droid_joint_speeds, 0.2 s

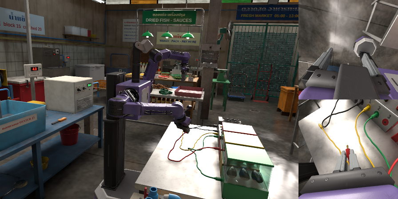R joints 131 83 47 121 99 60 -52, 472 -238 886, 28 57 -77, 90 -44 0, 13. L joints 168 -14 -51 98 50 -103 -20, 364 459 1112, 0 0 -100, 0 -100 0, 94. Torso joints 630. Base. Camera 539 -1496 1357, -24 95 -22, 97 25 5

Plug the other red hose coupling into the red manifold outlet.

[0.00, -0.24, -0.05, 0.08, -0.57, -0.43, 1.38, 1.00, 0.00, 0.00, 0.00, 0.00, 0.00, 0.00, 0.00, 0.00, 0.000, 0.000, 0.000, 0.00]
